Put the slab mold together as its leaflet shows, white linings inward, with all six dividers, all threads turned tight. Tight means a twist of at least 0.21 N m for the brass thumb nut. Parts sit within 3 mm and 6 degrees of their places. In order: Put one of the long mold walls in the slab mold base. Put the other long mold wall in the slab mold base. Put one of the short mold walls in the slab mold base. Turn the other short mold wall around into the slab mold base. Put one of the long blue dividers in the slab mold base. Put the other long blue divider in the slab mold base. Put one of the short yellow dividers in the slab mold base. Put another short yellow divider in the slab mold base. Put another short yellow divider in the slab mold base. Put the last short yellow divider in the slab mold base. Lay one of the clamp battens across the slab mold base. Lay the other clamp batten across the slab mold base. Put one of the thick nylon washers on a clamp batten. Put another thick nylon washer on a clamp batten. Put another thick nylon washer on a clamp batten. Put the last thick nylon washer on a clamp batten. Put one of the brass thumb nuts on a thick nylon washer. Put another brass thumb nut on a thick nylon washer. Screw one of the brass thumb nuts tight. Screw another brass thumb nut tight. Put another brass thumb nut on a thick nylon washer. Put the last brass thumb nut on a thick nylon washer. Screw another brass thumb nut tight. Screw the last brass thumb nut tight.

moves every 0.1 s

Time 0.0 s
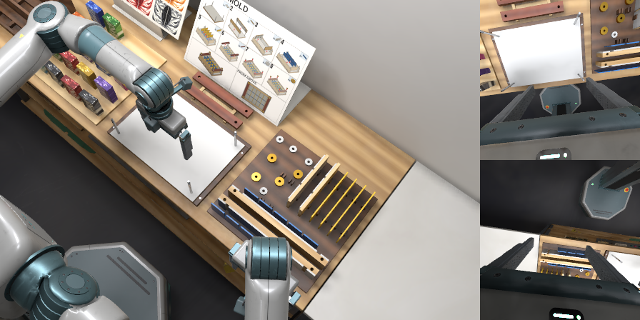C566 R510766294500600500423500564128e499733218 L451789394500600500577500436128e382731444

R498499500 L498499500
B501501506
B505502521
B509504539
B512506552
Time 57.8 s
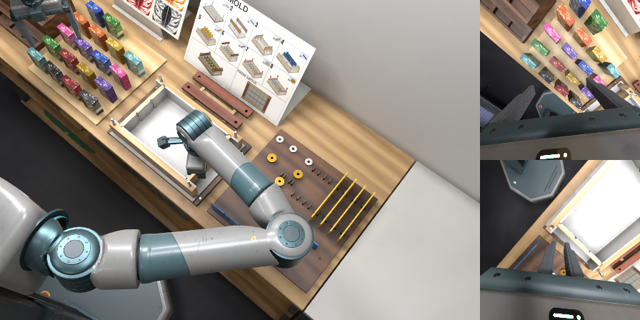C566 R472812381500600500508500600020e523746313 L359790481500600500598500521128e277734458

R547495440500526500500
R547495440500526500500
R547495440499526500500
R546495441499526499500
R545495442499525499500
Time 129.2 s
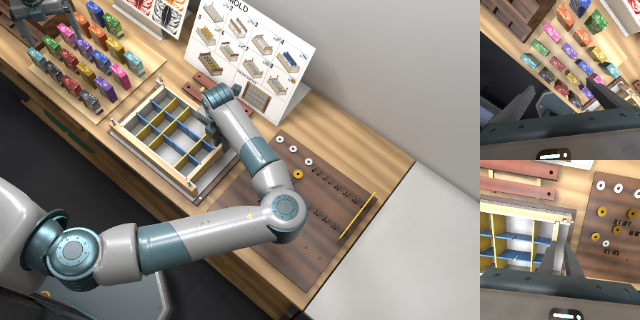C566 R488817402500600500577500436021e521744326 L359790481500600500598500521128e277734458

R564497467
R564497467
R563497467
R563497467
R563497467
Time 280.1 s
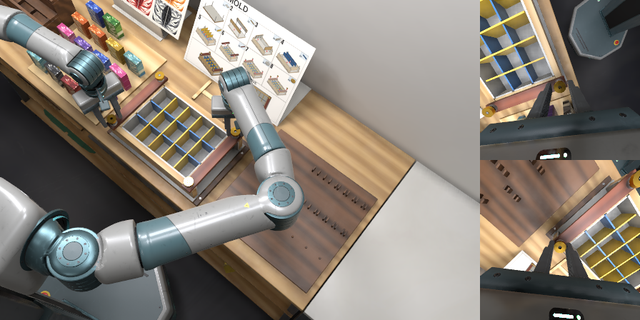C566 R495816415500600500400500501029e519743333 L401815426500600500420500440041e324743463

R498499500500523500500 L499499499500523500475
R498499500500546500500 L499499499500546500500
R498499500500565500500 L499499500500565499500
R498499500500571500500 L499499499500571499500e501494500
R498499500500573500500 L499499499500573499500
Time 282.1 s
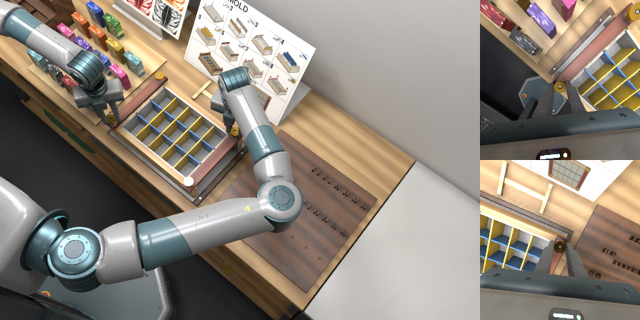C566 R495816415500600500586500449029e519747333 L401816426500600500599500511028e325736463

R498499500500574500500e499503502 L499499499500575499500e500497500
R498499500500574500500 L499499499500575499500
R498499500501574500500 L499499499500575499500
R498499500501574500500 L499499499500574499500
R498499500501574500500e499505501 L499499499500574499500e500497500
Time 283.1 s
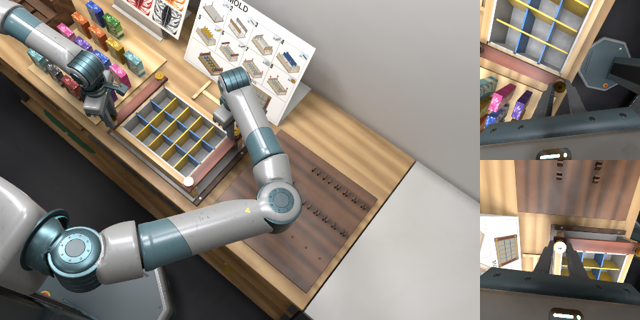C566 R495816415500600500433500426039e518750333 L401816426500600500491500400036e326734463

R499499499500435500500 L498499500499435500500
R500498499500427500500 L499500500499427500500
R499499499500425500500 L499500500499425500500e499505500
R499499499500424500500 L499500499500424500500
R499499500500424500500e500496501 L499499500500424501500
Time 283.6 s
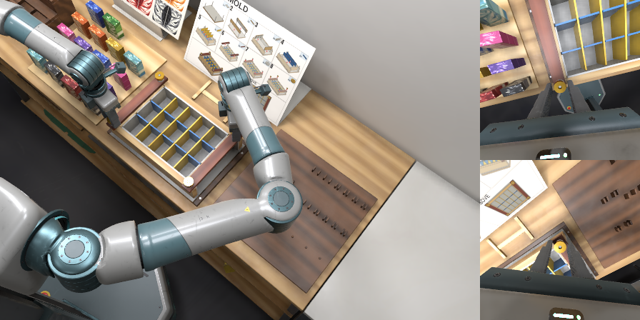C566 R495816415500600500513500401038e519749333 L401816426501600499569499428038e325735463

R499498500500424500500 L499499499500424501500
R499498500501424500500 L499499499500424500500
R498499499500424500500 L499500499500424500500
R499499499500424500500 L498499500500424500500e499504500
R499499499500425500500 L498499500499424500500
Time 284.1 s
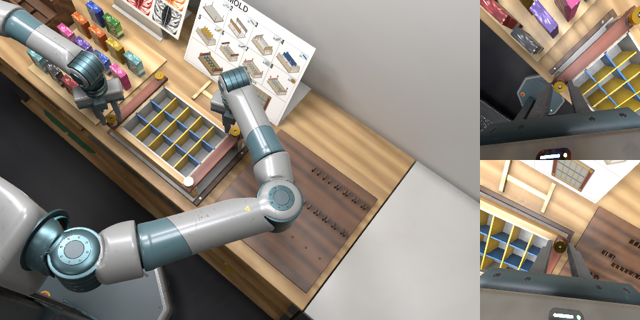C566 R495816415500600500593500462038e519747333 L401816426500600500597500525038e325737463

R499499500500425500500 L498499500500425500500
R499499500500424500500e500495501 L499499499500425500500
R498498499500424500500 L499499499500425500500
R498498499500424500500 L499499499500424500500e500503500
R498498499500424500500 L499500499500424500500
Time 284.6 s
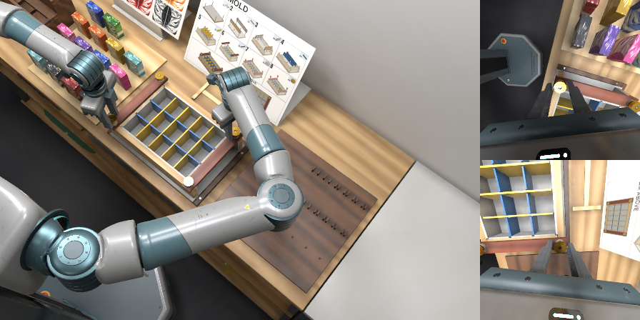C566 R495816415500600500572500570038e519745333 L401816426500600500516500599038e325739463

R499499500500424500500 L499499500500424500500
R499499500500424500500 L499499499500424500500
R499499500500425500500 L499499500500424500500e499506500
R499499499500425500500 L499500499500424500500
R499499499500424500500 L499500500500424500500
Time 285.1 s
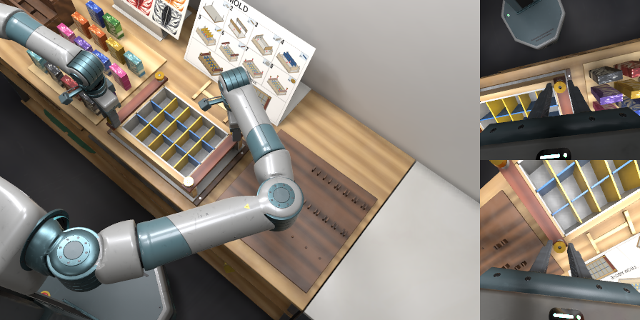C566 R495816415500600500475500597038e519745333 L401816426501600500422501562038e325740463

R499499499500424500500e500496502 L499499499500424500500e501505499
R499499500500424500500 L499499499499424500500
R499498500500424500500 L499499499499425501500
R499498500500424500500 L498499499499425501500
R498499499500435500500 L498499500500435501500e500505500
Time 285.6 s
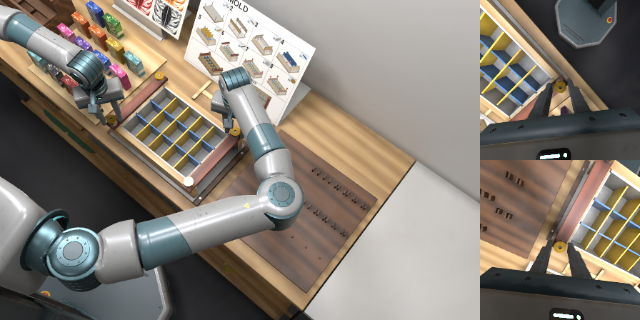C566 R495816415500600500403500525038e519744333 L401816426500600499407500463038e324743463

R498499499501457499500 L499499500500457500500
L499499500
L499499499
R499499500500498500500 L499499499500498500500
R499499500
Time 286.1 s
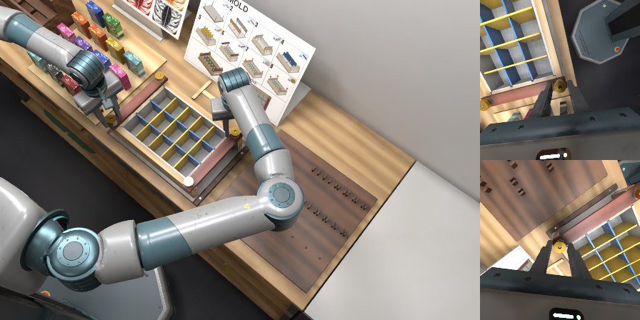C566 R495816415500600501401500488038e519744333 L401816426501600499427500431038e324744463

hold
hold
R499499499500524500478 L498499499500524500477
R499499499500547500500e499499503 L498499499500547500500
R498499499500566500500 L499500499500566499500
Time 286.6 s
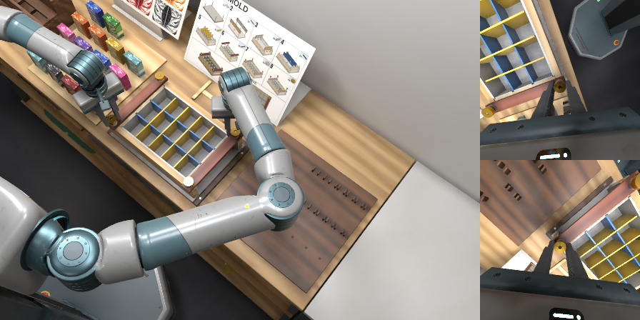C566 R495816415500600500400500499029e519744333 L401816426500600499420500440029e324743463

R498499499500573500500 L499500499500573499500e501494500
R498499499500575500500 L499500499500575499500
R498499499500576500500 L499500499501576499500
R498499499500576500500 L499500499501576499500
R498499499500576501500 L499500499500576499500e501496500
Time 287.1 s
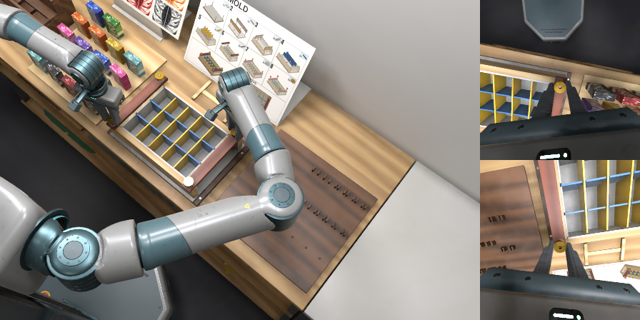C566 R496816415500600500455500589029e519744333 L401816426500600500411500545028e325741463

R498499499500576501500 L499500499500576499500
R498499500500576501500 L499500499500576499500
R498499500500576500500e499502503 L499500499500576499500
R498499500500575500500 L499500499500575499500e500496500
R498499500500575500500 L499500499500575500500
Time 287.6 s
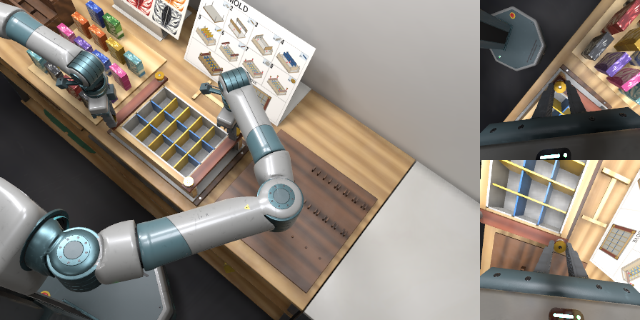C566 R496816415500600500555500583029e519745333 L401816426500600500495500600028e325739463

R498499500500576500500 L499500499500576500500
R498499500500576500500 L499500499500576500500
R498499500501576500500 L499500499500576499500e500495500
R498499500501576500500 L499500499500576499500
R498499500501576500500e499503502 L499500499500576499500
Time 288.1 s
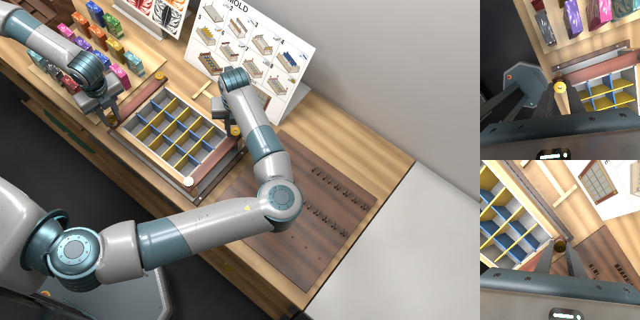C566 R495816415500600500600500493029e519747333 L401816426500600500584500554028e325737463

R498499500501576500500 L499500499500576500500
R499499500500576500500 L499500499500576500500
R499499500500576500500 L499500499500576499500
R499499500500576500500e498505504 L499500499500576499500e500497500
R499499500501576500500 L499500499500576499500
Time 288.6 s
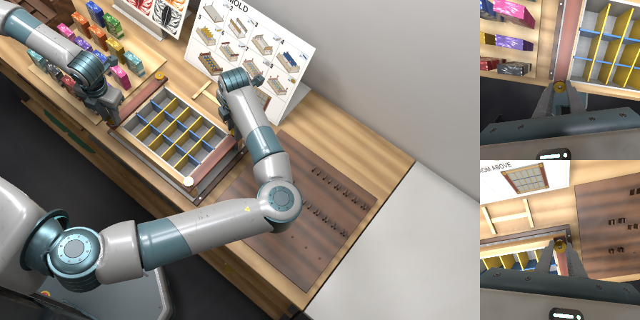C566 R495816415500600500552500415029e519748333 L401816426500600500593500463028e326735463

R499499500501576500500 L499500499500576499500
R499499500500576500500e499504502 L499500499500576500500
R499499500500576500500 L499500499500576500500
R499499500500574500500 L499500499500574500500e501496500
R499499499500542500500 L499500499500542499500
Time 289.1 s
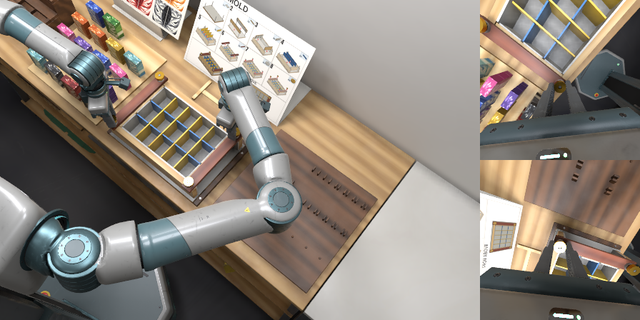C566 R495816415500600500443500418029e518750333 L401816426500600500503500400028e326734463

R499499499500497500510 L499500499500497500510
R499499499500457500509 L499499499500456500500
R499499499500435500500e500495502 L499499500500434500500
R499498500501427500500 L498499500500427500500
R499498500501425500500 L498499500500425500500e497504501
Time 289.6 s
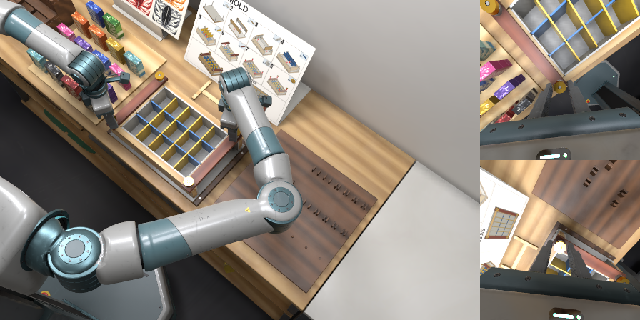C566 R495816415500600500481500402038e519749333 L401816426500600500543500410038e326735463

R498499499500424500500 L498499500499424500500
R498499499500424499500 L499499500500424500500
R499499500500424499500 L499500499500424500500e500504500
R499499500501424500500 L499500499500424500500
R499499500500424500500 L499499499500424500500
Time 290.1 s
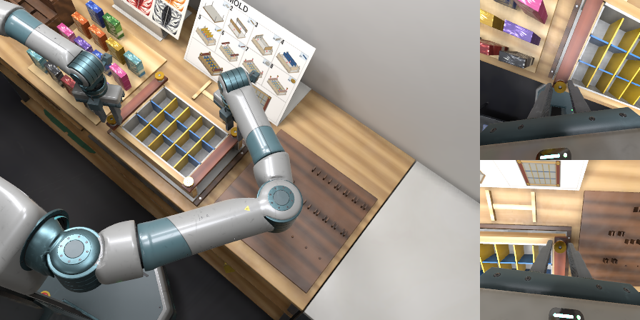C566 R495816415500600500569500427038e519748333 L401816426500600500599500483038e326736463

R499499499500424500500 L499499499499424500500
R499499499500424500500e500494502 L499499500499425500500e499504500
R499498499500424500500 L498499500499425500500
R499498499500424500500 L499499500500424500500
R498498499500425500500 L499499499500424500500
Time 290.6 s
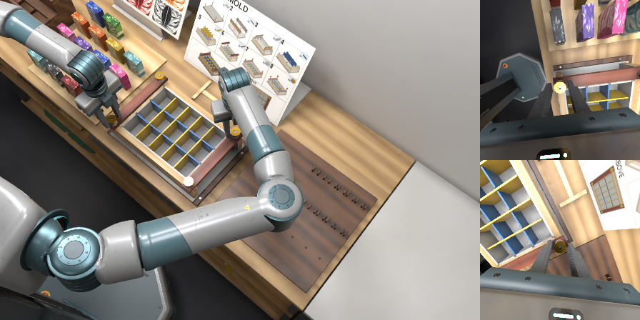C566 R495816415500600500597500524038e519746333 L401816426501600499564500577038e325738463

R498499500500425500500 L499499499500424501500
R498499500500424500500 L499499499500424501500e501504500
R499499500500424500500 L499499499500424500500
R499499500500424500500 L499500499500424500500
R499499499500424500500e500496501 L499499499500425500500
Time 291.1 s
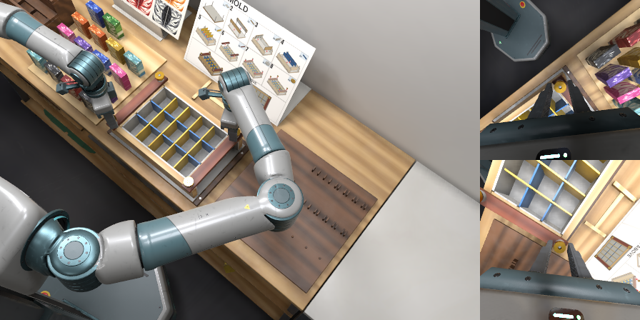C566 R495816415500600500527500596038e519745333 L401816426500600500464501593038e325740463

R499499499500424500500 L498500500500425500500
R499499499500424500500 L498499500500424501500e500504500
R499498500500425500500 L498500500500424500500
R499498500500425500500 L499499499500424500500
R498499499500424499500 L499499499500424500500
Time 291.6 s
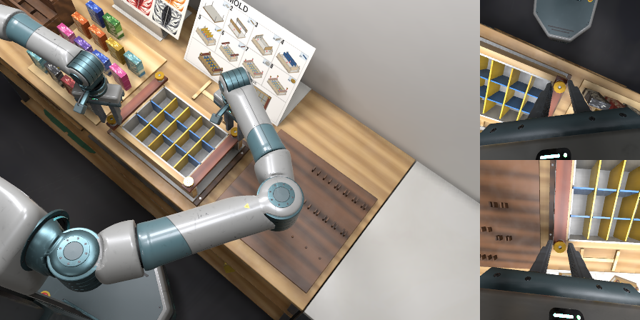C566 R495816415500600500422500563038e519744333 L401816426501600500400501504038e324742463

R498499499500424499500e499497503 L499499499499424501500e499506500
R498499499500435499500 L499499499499435501500
R499499500500457500500 L499500500500457500500
R499499500
hold
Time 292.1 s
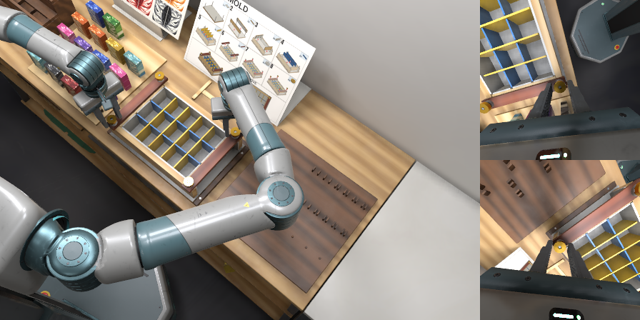C566 R495816415500600500401500490038e519743333 L401816426501600500426500432038e324744463

L499499499
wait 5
R499499499
hold
hold
R499499499500523500478 L499499500500523500478
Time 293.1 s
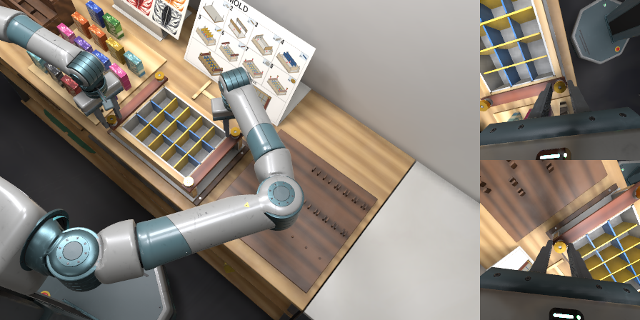C566 R495816415500600500401500488038e519743333 L401816426501600500427500431038e324744463

R499499499500546500500 L499499500500547500500
R499499499500565500500 L499499500500566500500
R499499499500572500500 L498499499500573500500e502494500
R499499499500575500500e499501503 L498499499500575499500
R499499499500576500500 L499499499500575499500
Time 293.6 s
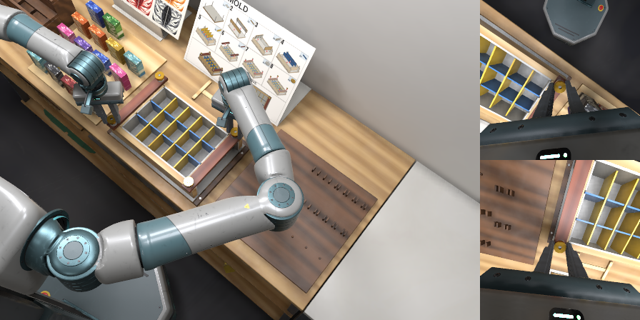C566 R495817415500600500422500562029e519744333 L401816426500600500400500505027e325742463

R499499499500576500500 L499499499500575499500
R499499499500576500500 L498499499500576499500
R499499499500576500500 L498499499500576499500e500495500
R499499499500575500500 L498499499500576499500
R499499499500575500500 L498499499500576499500
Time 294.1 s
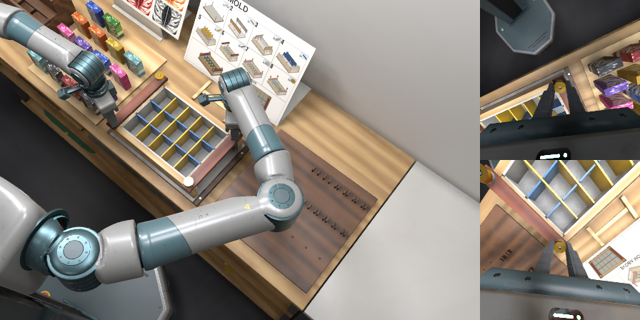C566 R495817415500600500516500599029e519745333 L401816426500600500455500589027e325740463

R499499499500575500500 L498499499500576499500
R499499499500576500500e499502503 L498499499500576499500e500495500
R499499499500576500500 L498500499500576499500
R499499499500576500500 L498500499500576499500
R499499499500576500500 L498500499500576500500
